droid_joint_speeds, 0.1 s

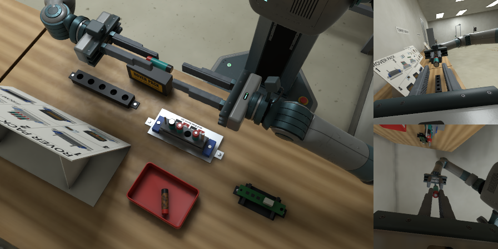R joints 82 69 -86 106 -2 57 -93, 527 -197 241, -7 100 0, -100 -7 0, 17. L joints 63 33 -61 120 94 -24 -17, 524 -111 238, 7 -100 -3, -100 -7 -1, 38. Torso joints 551. Camera 884 107 879, -37 -21 -91, -51 86 1

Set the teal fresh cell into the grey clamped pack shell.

[0.00, 0.00, 0.00, 0.00, 0.00, 0.00, 0.00, 1.00, -0.01, 0.00, 0.00, 0.00, 0.01, 0.02, 0.00, 0.70, 0.000]
